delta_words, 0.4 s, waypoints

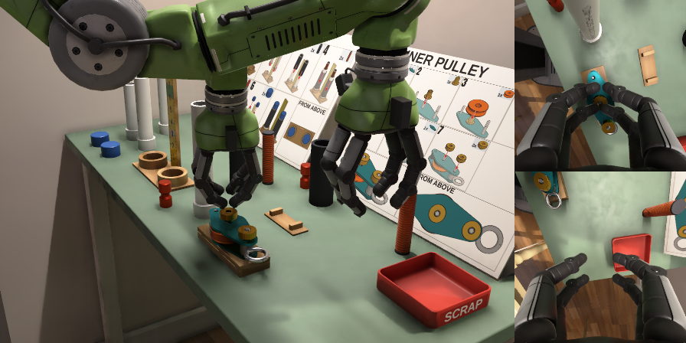R 141 295 624, 0 100 0, 92 0 38, 36, tips 19 -26 147, 18 26 147, -18 26 146, -18 -26 147. L -47 368 778, -3 99 14, 98 0 22, 2, tips 18 10 144, 18 -8 144, -18 -9 144, -18 9 144. Base. Camera 455, 0 39 92, 100 0 0

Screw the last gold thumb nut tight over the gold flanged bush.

R tipaway 0t500500500i500500500m500500500r500500500 L left 11 near 10 ccw 54 open 13t500506502i500492503m500493503r500507503 B500500500
